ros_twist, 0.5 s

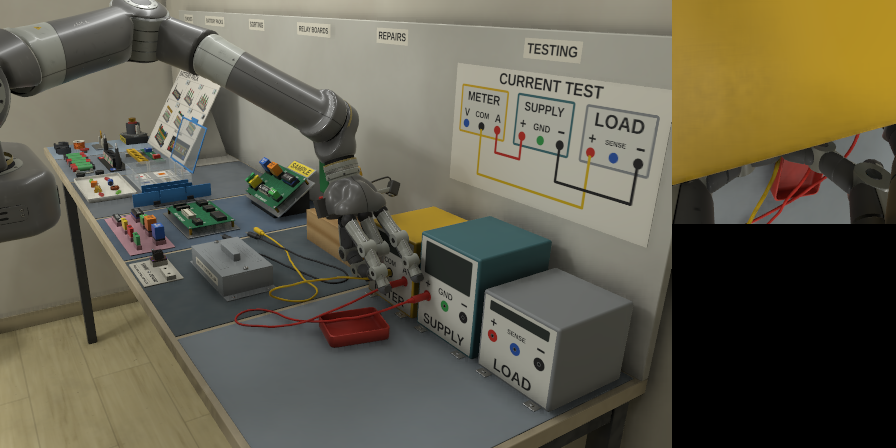R 609 -207 64, 5 -41 -91, -13 -90 41, 0, tips 0 -14 160, 30 94 176, 0 7 161, -30 94 176. Base. Camera 26 -950 509, 53 77 -35, 83 -56 0

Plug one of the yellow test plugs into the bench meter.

twist: {linear: {x: -0.023, y: 0.001, z: -0.002}, angular: {x: 0.00, y: 0.00, z: 0.00}}
gripper: {position: 0.000}
thumb: {thumb_x: 0.000, thumb_y: -0.004, thumb_z: 0.003}
index: {index_x: 0.000, index_y: 0.009, index_z: -0.004}
middle: {middle_x: 0.000, middle_y: 0.006, middle_z: 0.006}
ring: {ring_x: 0.000, ring_y: 0.010, ring_z: -0.005}
cmd_vel: {linear: {x: 0.001, y: 0.000}, angular: {z: 0.001}}
